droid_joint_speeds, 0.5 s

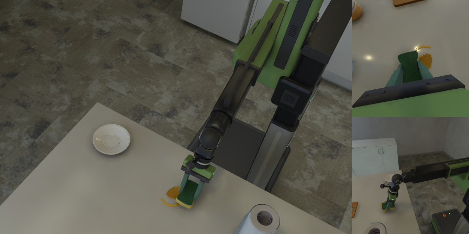R joints -94 227 -1 -68 3, -4 842 1069, -1 38 -93, 100 2 0, 46. Torso joints 807. Camera -228 1604 2515, 24 -57 -79, -86 -50 9

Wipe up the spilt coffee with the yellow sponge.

[0.00, 0.000, 0.00, 0.00, 0.00, 0.60, -0.022]
